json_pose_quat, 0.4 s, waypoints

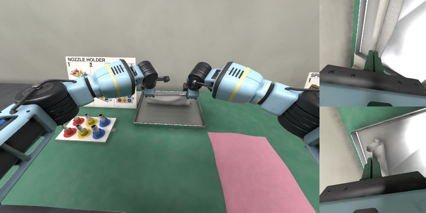R 698 -137 105, 52 -1 -86, -86 1 -52, 2. L 702 75 104, 52 0 -86, -86 0 -52, 2. Base. Head 3 43. Camera 188 4 478, 73 4 -68, 5 -100 0
{"right": {"position": [0.698, -0.137, 0.105], "rotation": [0.187, -0.677, 0.685, -0.191], "gripper": 0.002}, "left": {"position": [0.702, 0.075, 0.104], "rotation": [0.188, -0.680, 0.683, -0.190], "gripper": 0.002}, "base": [0.000, 0.000, 0.000], "head": [0.049, 0.749]}

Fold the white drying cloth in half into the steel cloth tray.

{"right": {"position": [0.649, -0.138, 0.057], "rotation": [0.150, -0.685, 0.695, -0.157], "gripper": 0.000}, "left": {"position": [0.653, 0.077, 0.056], "rotation": [0.154, -0.690, 0.691, -0.150], "gripper": 0.000}}
